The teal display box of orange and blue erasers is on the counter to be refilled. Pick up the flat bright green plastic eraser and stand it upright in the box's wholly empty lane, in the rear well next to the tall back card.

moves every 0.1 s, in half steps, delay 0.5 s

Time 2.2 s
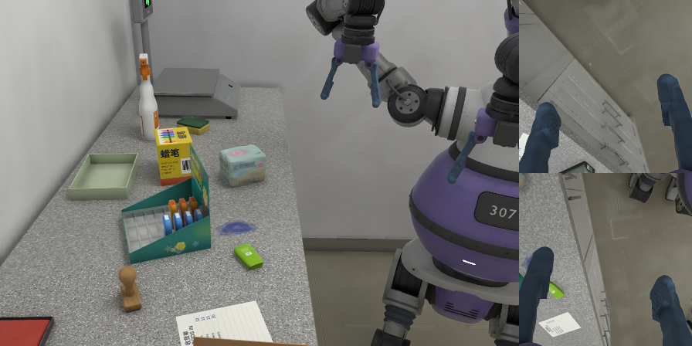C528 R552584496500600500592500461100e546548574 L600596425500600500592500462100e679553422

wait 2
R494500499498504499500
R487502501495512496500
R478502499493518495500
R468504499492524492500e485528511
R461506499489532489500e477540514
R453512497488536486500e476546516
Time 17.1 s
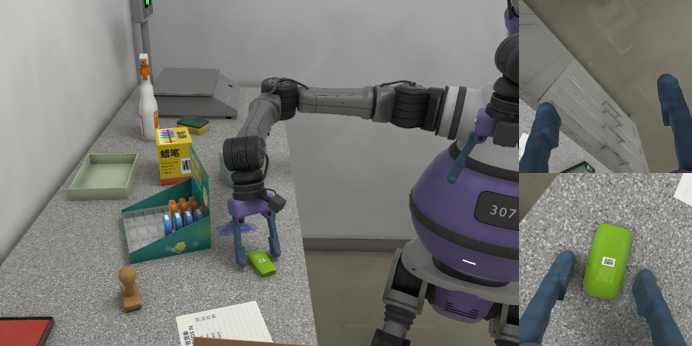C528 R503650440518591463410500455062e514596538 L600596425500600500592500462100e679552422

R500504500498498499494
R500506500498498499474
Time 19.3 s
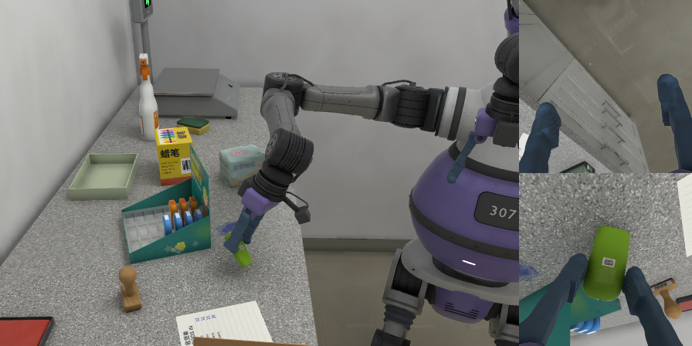C528 R491637436450586497465476409038e515588518 L600596425500600500592500462100e679553422

R483506488518478534500e503498488
R489510491512484523500
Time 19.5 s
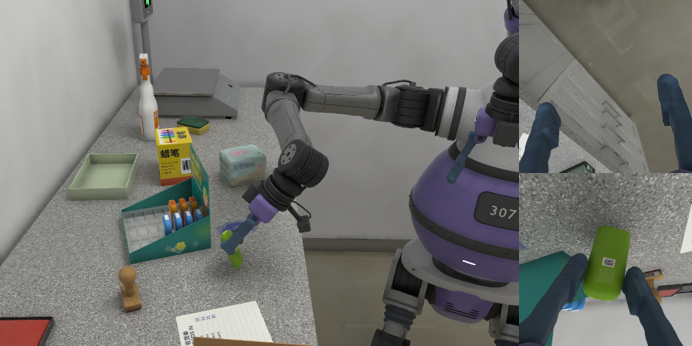C528 R489637435437578498477480405038e516587516 L600596425500600500592500462100e679553422

R493510497506492511500
hold
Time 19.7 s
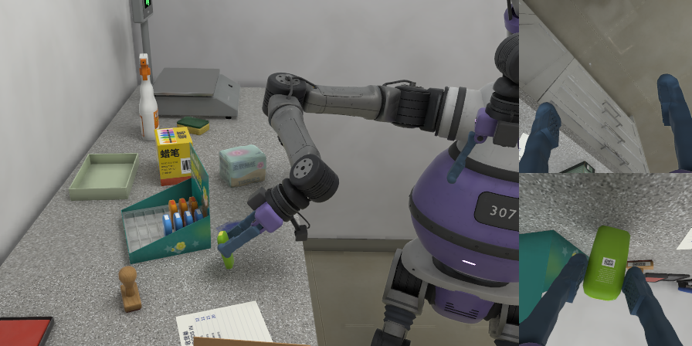C528 R486637433421561496496489401038e516588513 L600596425500600500592500462100e679553422

R500500500500500500500
hold
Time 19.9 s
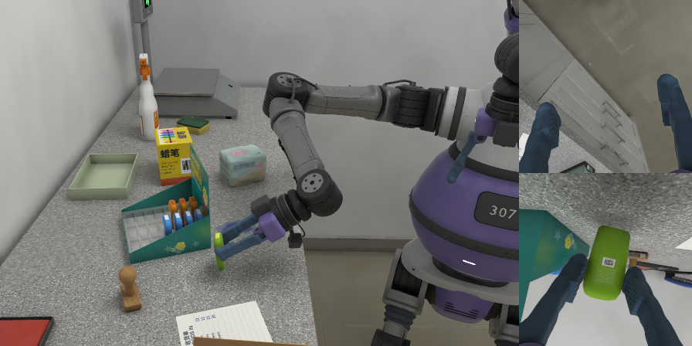C528 R484637432415552493505495400038e517587512 L600596425500600500592500462100e679553422

hold
R501508503
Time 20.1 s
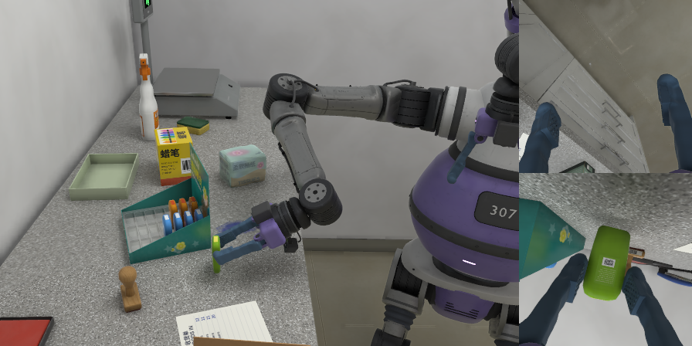C528 R483638431412546491510500401038e517588511 L600596424500600500592500462100e679553422

R501512503499500502500
R502512501
R501510498
